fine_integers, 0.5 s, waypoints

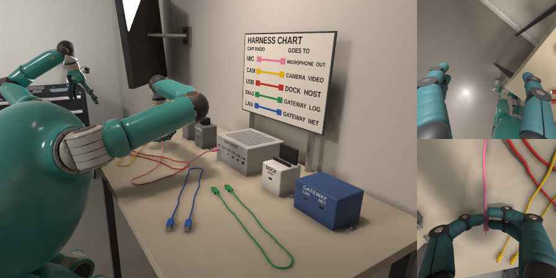R 477 4 31, -1 -1 -100, -85 52 0, 3, tips 0 -12 129, 12 8 130, -12 9 131. L 340 419 165, 24 9 -97, 33 -94 0, 126, tips 0 75 145, 12 -74 147, -12 -74 147. Base. Camera -184 -991 432, 65 69 -31, 73 -68 0
47747,351,3148,15307,-27327,84,311,0,-1154,12927,1152,803,13040,-1151,930,13058,33987,41905,16462,-30277,-5193,-3926,12610,0,7514,14545,1152,-7408,14653,-1152,-7408,14653,0,0,0

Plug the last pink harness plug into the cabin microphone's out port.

47823,400,4627,15303,-27329,85,0,0,-659,12666,1151,461,12894,-1151,510,12891,33992,41905,16459,-30278,-5192,-3925,12610,0,7515,14544,1152,-7409,14653,-1151,-7409,14653,24,-4,2
